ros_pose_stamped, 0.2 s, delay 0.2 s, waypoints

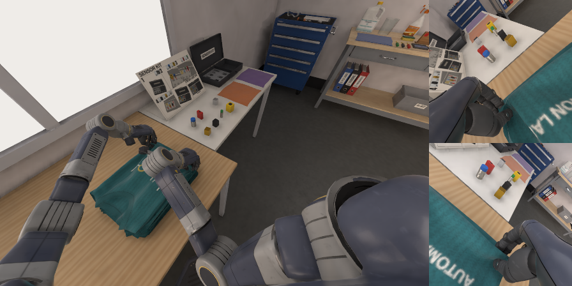R 486 -29 883, 2 -2 -100, 70 -71 3, 3, tips 13 40 123, 23 57 126, 5 59 128, -13 48 121, -28 50 109. L 659 108 883, 2 -2 -100, -54 84 -3, 0, tips 27 -46 122, 19 -61 127, 4 -52 124, -12 -49 122, -28 -51 109. Base. Camera 107 -23 1455, 62 -21 -76, -32 -95 0
right_pose: {position: {x: 0.4863, y: -0.0294, z: 0.8825}, orientation: {x: 0.925, y: 0.379, z: 0.007, w: 0.014}}
right_gripper: {position: 0.0029}
right_thumb: {thumb_x: 0.0129, thumb_y: 0.0404, thumb_z: 0.1233}
right_index: {index_x: 0.0229, index_y: 0.0572, index_z: 0.1265}
right_middle: {middle_x: 0.0053, middle_y: 0.0593, middle_z: 0.1277}
right_ring: {ring_x: -0.0128, ring_y: 0.0482, ring_z: 0.1214}
right_little: {little_x: -0.0277, little_y: 0.0501, little_z: 0.1092}
left_pose: {position: {x: 0.6595, y: 0.1080, z: 0.8833}, orientation: {x: -0.279, y: 0.960, z: -0.013, w: 0.006}}
left_gripper: {position: 0.0000}
left_thumb: {thumb_x: 0.0270, thumb_y: -0.0457, thumb_z: 0.1216}
left_index: {index_x: 0.0193, index_y: -0.0609, index_z: 0.1268}
left_middle: {middle_x: 0.0038, middle_y: -0.0518, middle_z: 0.1241}
left_ring: {ring_x: -0.0123, ring_y: -0.0488, ring_z: 0.1220}
left_little: {little_x: -0.0276, little_y: -0.0511, little_z: 0.1093}
base: {forward: 0.0000, left: 0.0000, turn_left: 0.000}

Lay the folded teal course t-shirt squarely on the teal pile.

right_pose: {position: {x: 0.4863, y: -0.0316, z: 0.8759}, orientation: {x: 0.927, y: 0.375, z: 0.000, w: 0.002}}
right_gripper: {position: 0.0000}
right_thumb: {thumb_x: 0.0205, thumb_y: 0.0751, thumb_z: 0.1038}
right_index: {index_x: 0.0199, index_y: 0.0336, index_z: 0.1157}
right_middle: {middle_x: 0.0050, middle_y: 0.0432, middle_z: 0.1196}
right_ring: {ring_x: -0.0117, ring_y: 0.0439, ring_z: 0.1193}
right_little: {little_x: -0.0276, little_y: 0.0501, little_z: 0.1092}
left_pose: {position: {x: 0.6616, y: 0.1073, z: 0.8753}, orientation: {x: -0.279, y: 0.960, z: -0.004, w: 0.001}}
left_thumb: {thumb_x: 0.0210, thumb_y: -0.0750, thumb_z: 0.1043}
left_index: {index_x: 0.0194, index_y: -0.0342, index_z: 0.1149}
left_middle: {middle_x: 0.0046, middle_y: -0.0439, middle_z: 0.1197}
left_little: {little_x: -0.0275, little_y: -0.0521, little_z: 0.1093}
base: {forward: -0.0003, left: 0.0004, turn_left: 0.000}
